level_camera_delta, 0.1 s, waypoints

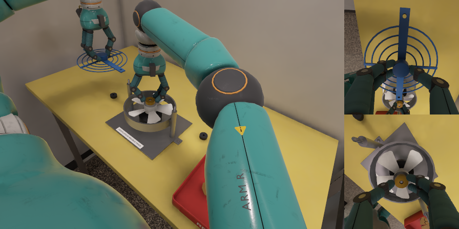R -46 371 477, 0 100 -1, 96 0 27, 25, tips 0 -23 145, 12 18 146, -12 21 146. L -224 307 622, 1 100 0, 64 -1 77, 26, tips 0 22 145, 12 -20 146, -12 -21 146. Base. Camera 488, 4 68 73, 100 -7 0

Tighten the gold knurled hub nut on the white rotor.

R520447491500444500514t500494500i500509500m500507500 L510500490500500500486t500483494i500514495m500516495 B500500500
